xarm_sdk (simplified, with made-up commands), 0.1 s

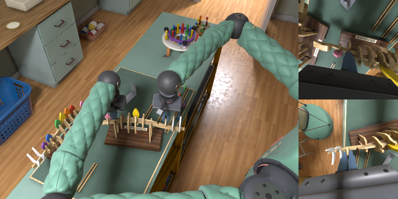R 547 128 194, 0 0 -100, 77 63 0, 5. L 722 271 165, 0 0 -100, -77 -64 0, 0. Camera 77 653 1069, 50 -46 -73, -67 -74 0
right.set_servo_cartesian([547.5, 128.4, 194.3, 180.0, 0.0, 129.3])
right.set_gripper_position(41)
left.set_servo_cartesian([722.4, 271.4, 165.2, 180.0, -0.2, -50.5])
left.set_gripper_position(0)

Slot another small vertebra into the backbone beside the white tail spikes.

right.set_servo_cartesian([547.3, 127.8, 186.8, 180.0, 0.0, 129.3])
right.set_gripper_position(0)
left.set_servo_cartesian([722.8, 271.6, 159.4, 180.0, -0.3, -50.5])
